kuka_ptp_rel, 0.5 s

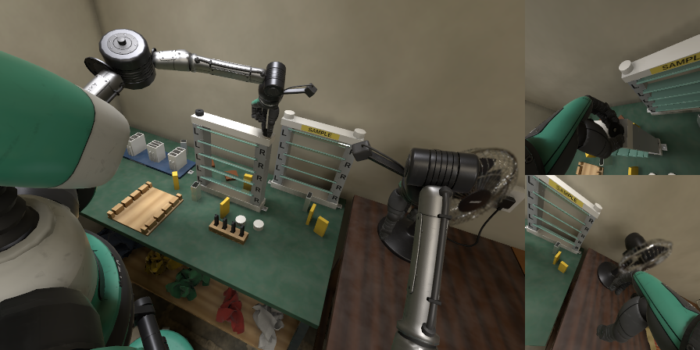R joints 75 31 -34 91 50 -97 18, 599 -174 361, 1 -2 -100, 96 27 1, 66, tips 15 6 125, 23 87 126, 6 87 126, -10 40 66, -21 39 60. L joints 131 33 -124 78 84 -89 97, 614 280 339, 0 0 -100, -49 -87 0, 20, tips 20 -31 124, 24 -66 126, 6 -65 125, -10 -40 64, -22 -39 58. Torso joints 254. Base. Camera 159 -281 721, 50 61 -62, 82 -57 10

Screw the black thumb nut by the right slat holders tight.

R: PTP_REL {A1 -0.48, A2 0.25, A3 0.08, A4 0.19, A5 0.05, A6 0.27, A7 -0.05}
R: GRIP(65.4)
L: PTP_REL {A1 -0.21, A2 15.32, A3 4.77, A4 10.73, A5 -1.78, A6 20.67, A7 -37.61}
L: GRIP(1.8)
L: SET_thumb({thumb_x -4.4, thumb_y 1.1, thumb_z 0.4})
L: SET_index({index_x -0.1, index_y 1.7, index_z -1.5})
L: SET_middle({middle_x 0.3, middle_y -0.3, middle_z 0.2})
L: SET_ring({ring_x 0.1, ring_y 0.0, ring_z -4.2})
L: SET_little({little_x 1.5, little_y 0.0, little_z -2.9})
SET_torso({t1 2.0})
